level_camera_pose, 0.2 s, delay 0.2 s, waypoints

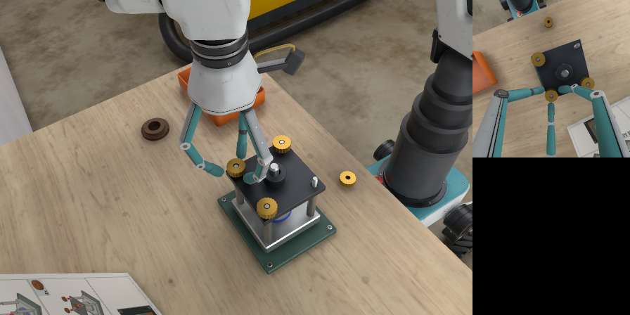R -36 468 348, 0 100 0, -30 0 -95, 36, tips 0 -24 199, 21 12 200, -21 12 200. Camera 594, -6 79 61, 100 8 0
R491617337500600500470500405036t500500500i500500500m500500500

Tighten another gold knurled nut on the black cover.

R491617337500600500465500406023t500506501i495498500m505498500
